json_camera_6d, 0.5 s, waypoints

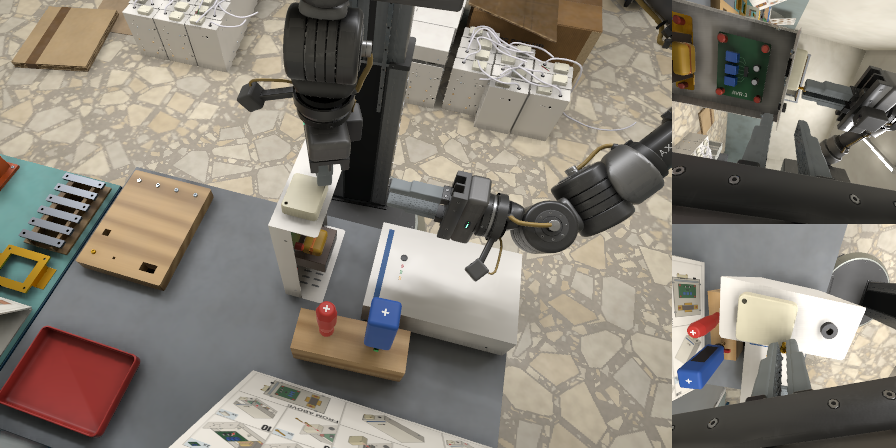R -17 -72 615, -3 51 86, -15 -85 51, 8. L 90 -44 646, -96 -24 14, 0 -51 -86, 26. Base. Camera 794, 0 -51 -86
{"right": {"position": [-0.017, -0.072, 0.615], "rotation": [-0.988, 0.114, -0.101, -0.149, -0.850, 0.506], "gripper": 0.008}, "left": {"position": [0.090, -0.044, 0.646], "rotation": [-0.283, 0.825, -0.489, -0.001, -0.510, -0.860], "gripper": 0.026}, "base": [0.000, 0.000, 0.000]}

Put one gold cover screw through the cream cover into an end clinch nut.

{"right": {"position": [-0.018, -0.068, 0.622], "rotation": [-0.988, 0.114, -0.100, -0.149, -0.850, 0.506], "gripper": 0.000}, "left": {"position": [0.090, -0.044, 0.646], "rotation": [-0.283, 0.825, -0.489, -0.003, -0.510, -0.860], "gripper": 0.026}, "base": [0.000, 0.000, 0.000]}
